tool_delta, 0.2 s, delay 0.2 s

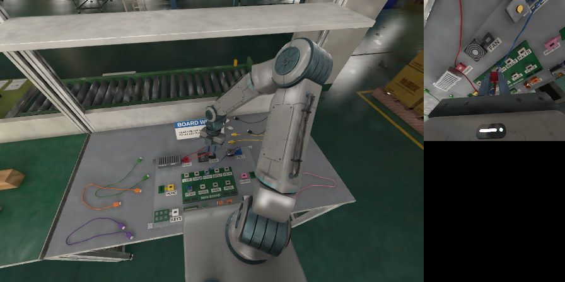R -8 668 448, -11 97 -21, 88 0 -47, 16. Base. Camera 802, 0 79 61, 100 0 0

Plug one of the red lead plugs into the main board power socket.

R472504519491478475484 B500500500
